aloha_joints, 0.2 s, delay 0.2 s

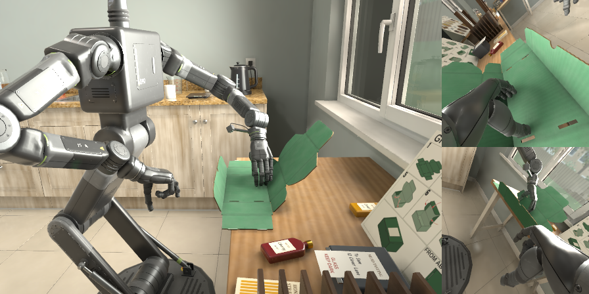R joints -15 70 -58 137 -29 -31 62, 167 -162 791, 15 14 -98, 72 67 20, 47, tips 15 -4 124, 21 87 126, 5 29 79, -8 25 76, -23 25 74. L joints 56 39 -86 91 82 -39 -33, 420 83 777, 1 0 -100, -23 97 0, 75, tips 18 -1 125, 21 -91 125, 5 -90 125, -12 -93 122, -28 -94 107. Torso joints 339. Base. Camera 524 -955 1216, -21 93 -29, 98 21 -3
[0.975, 0.684, -1.503, 1.590, 1.428, -0.683, -0.574, 0.78, 0.018, -0.001, 0.125, 0.021, -0.091, 0.125, 0.005, -0.090, 0.125, -0.012, -0.093, 0.122, -0.028, -0.094, 0.107, -0.258, 1.230, -1.006, 2.389, -0.514, -0.545, 1.087, 0.49, 0.015, -0.004, 0.124, 0.021, 0.087, 0.126, 0.005, 0.029, 0.079, -0.008, 0.025, 0.076, -0.023, 0.025, 0.074, 0.339, 0.000, 0.000, 0.000]

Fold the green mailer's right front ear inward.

[0.963, 0.679, -1.509, 1.569, 1.435, -0.680, -0.596, 0.77, 0.015, -0.003, 0.125, 0.021, -0.091, 0.126, 0.004, -0.091, 0.126, -0.012, -0.092, 0.122, -0.028, -0.094, 0.108, -0.257, 1.230, -1.006, 2.390, -0.511, -0.546, 1.086, 0.51, 0.015, -0.004, 0.124, 0.021, 0.087, 0.125, 0.005, 0.033, 0.072, -0.008, 0.028, 0.068, -0.025, 0.027, 0.067, 0.339, 0.000, 0.000, 0.000]
